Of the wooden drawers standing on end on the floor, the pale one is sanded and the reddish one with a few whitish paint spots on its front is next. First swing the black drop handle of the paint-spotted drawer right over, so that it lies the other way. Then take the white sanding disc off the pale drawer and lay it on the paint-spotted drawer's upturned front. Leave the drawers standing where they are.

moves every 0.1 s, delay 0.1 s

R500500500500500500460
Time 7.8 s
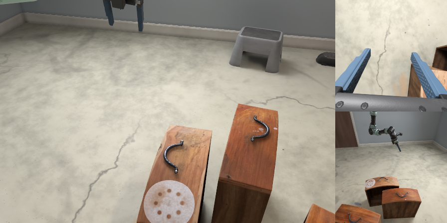C536 R470580468498588547598512482080e405539406

R505500498500501499460
R513501495501503499460
R525502491502507498460
R538503486503511496472
R546504483503513495500
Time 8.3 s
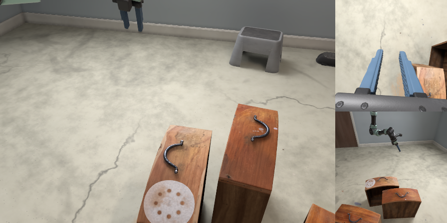C536 R479580464504587549596510474024e406539407

R550504481503513495500
R551505481504513495500
R551504481504514494500
R550504480503514494500
R550504480503514494500
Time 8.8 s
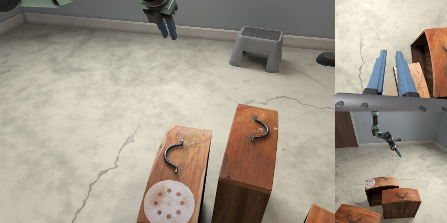C536 R506583454525582551587504451018e415540413

R551504480503514494500
R551503480503514495500
R550503479504514495500
R550504479504514494500
R550504479503514494500
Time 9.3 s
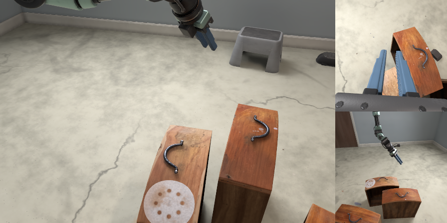C536 R535585442546575547572500430018e429540418

R550503480503514494500
R550503480503514495500e532489509
R550504479503514495500e534487509
R549504480503513494500
R547503479503513495500
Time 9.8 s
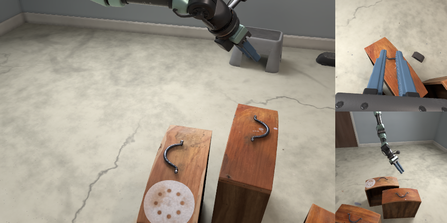C536 R563587431564567538551500414018e447534422

R539502483502511496500
R526502489501508497500
R514501494501505498500
R505500497500502499500
hold
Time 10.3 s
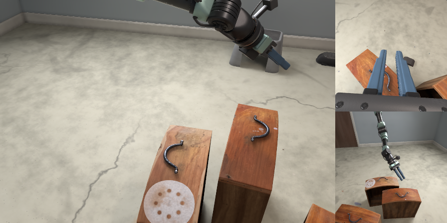C536 R578588424573562530537500407018e461526421

hold
R500500501
R500501501
R500505501e500505500
R500511500e500511500
R500516500e500516500
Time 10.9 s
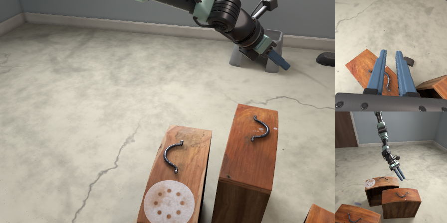C536 R578589424573562529538500407018e461527421

R500519500e501518500
R500523500e502518499
R500524500e502518498
R500521500e501519499
R500520499e500519500
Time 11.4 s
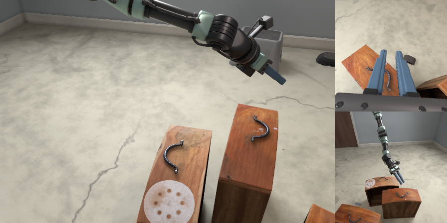C536 R578601424573562529538500407018e462536420

R500518499e500520501
R500519500e500520500
R500519501e500520500
R500520500e500520500
R500520500e500520500
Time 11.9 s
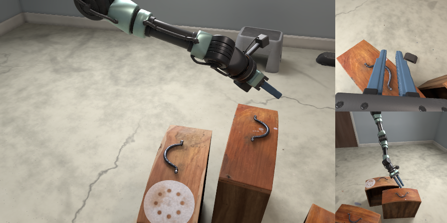C536 R578612424573562529538500407018e462547421

R500519500e500520500
R500520500e500520500
R500521500e500520500
R500520500e500520500
R500519500e500520500
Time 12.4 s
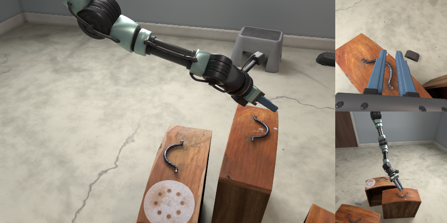C536 R578623424573562529538500407018e462558421

R500519500e500520500
R500519500e500520500
R500519500e500520500
R500519500e500520500
R500519500e500520500
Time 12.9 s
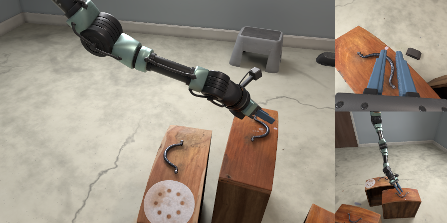C536 R578634424573562529538500407018e462569421

R500518500e499520501
R500513500e498521502
R500508500e498514501
hold
hold
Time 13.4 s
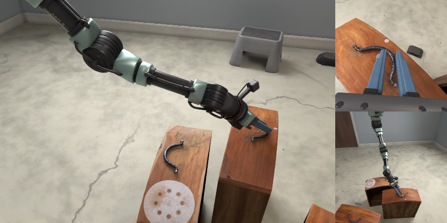C536 R578642424573562529537500407018e461580421

hold
hold
R499501498
R499502496500499500500
R499503495
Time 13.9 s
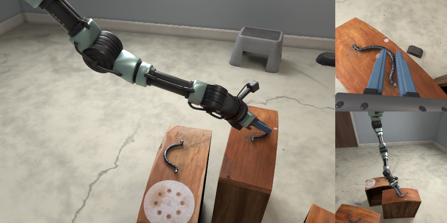C536 R578642423573562530538500407018e461580421

R499502495500499500500
R499503497
R500505499
R500507500
R500508500
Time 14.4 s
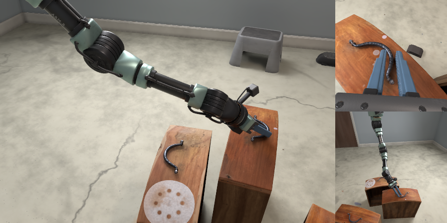C536 R577644422573562530539500408018e462579419

R500506500
R500503500
R499501503
R497500506
R497497505499499500500
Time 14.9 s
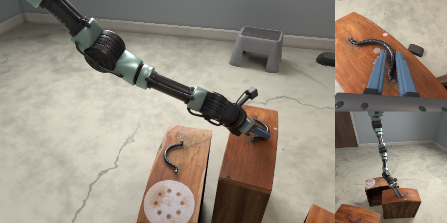C536 R577646422573562530539500408018e463578419

R497494504498498500500
R495492505496496499500
R493491505494493498500
R491492505492491497500
R490493505489490495500
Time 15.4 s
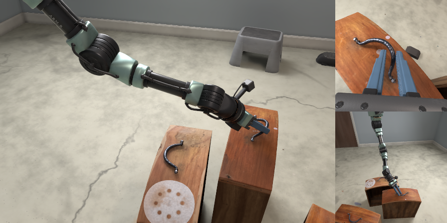C536 R575641423573562530544491411019e459581421

R489496505488488495500
R489497504487488495500
R489499503487488495500
R491500503487488495500
R493501502487488494500
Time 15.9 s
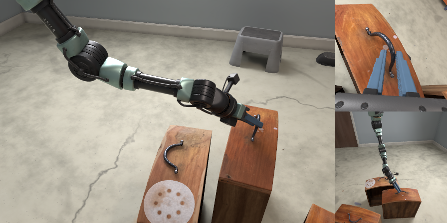C536 R570639425573562530560465428018e452586421

R494501501487488494500
R494501499486488494500
R495502499486489494500
R495503500487489495500
R496502499487488495500
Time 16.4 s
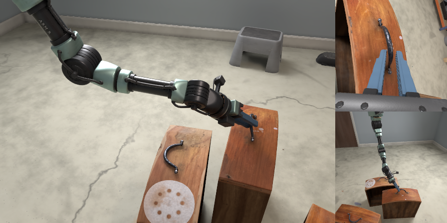C536 R567640425573562530568442455018e447588419

R496502499487488494500
R496503500487489494500
R496505500487489494500
R496505500487489494500
R496505500486489494500
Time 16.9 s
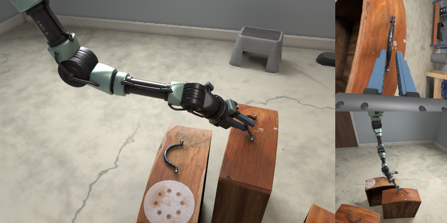C536 R564642425573562531567427487018e445589418

R497505500487489495500
R495503499493493497500
R493500498498498499500
R491499497
R490497496
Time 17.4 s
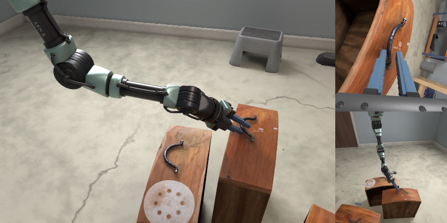C536 R561643424573562530563423506018e442590417

R489488495
R489480495
R493485497
hold
hold
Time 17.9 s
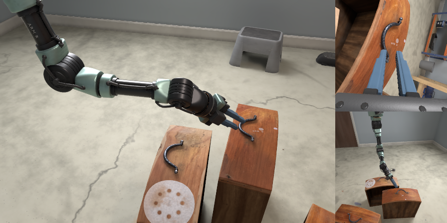C536 R556637422573562530563423506018e436592417

hold
R495496496500502500540
R488492491500504499540
R478489484500507498540
R470487477501509498528
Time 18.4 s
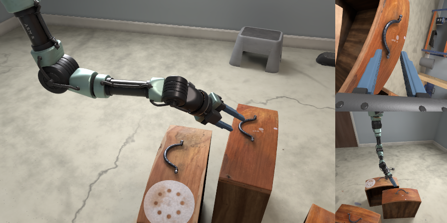C536 R552635419574561527563422503043e433593416

R464490472501510498500
R461495470501509498500
R460499471500508498500
R461501471500509499500
R460501471501509499500
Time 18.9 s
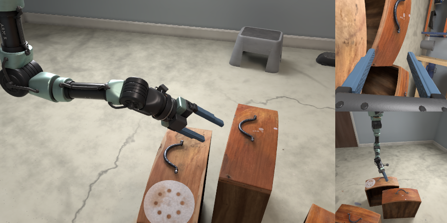C536 R531631404580558514560420492064e409594413

R460501471501508498500
R460502470500508498500
R460502469500509498500e462487499
R460501470500509498500e464485499
R461502471501509499500e468484501
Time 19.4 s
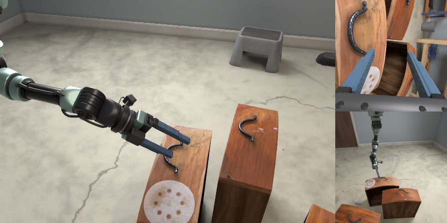C536 R509632387583555501555418482064e387588413

R464510471502508499500
R468519472502506498500
R478527476503504498500
R487534481504503499500
R493537485504501499500
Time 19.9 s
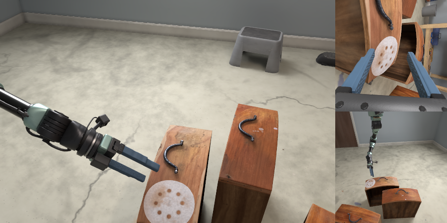C536 R492641373584553493549418472064e374581409

R496535486504500499500
R497527489504501500500
R499518494
R500509497501500499500e506504502
Re502501499
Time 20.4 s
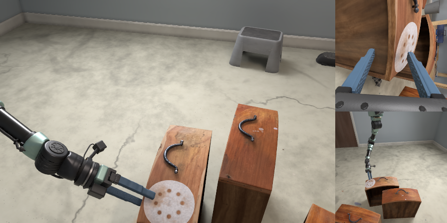C536 R490656367585553495548419466064e380583401

hold
hold
hold
R500502502
R500504503500500501500
